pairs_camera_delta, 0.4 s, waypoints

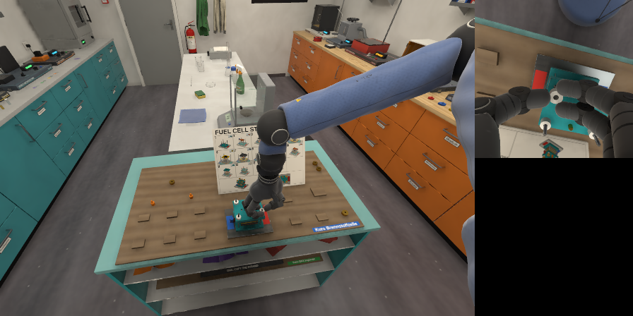R 92 193 728, 0 73 68, -94 22 -25, 6, tips 0 -16 159, 15 12 160, -15 13 160. Base. Head -4 42. Camera 760, 0 -74 -67

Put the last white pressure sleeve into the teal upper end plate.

position x=+0 y=+14 z=+14 grip=-3 thumb thumb_x=+0 thumb_y=+2 thumb_z=-1 index index_x=+0 index_y=-2 index_z=-1 middle middle_x=+0 middle_y=-2 middle_z=-1 | base forward=+0 left=+0 turn_left=+0.0 | head pan=-0.1 tilt=+0.0
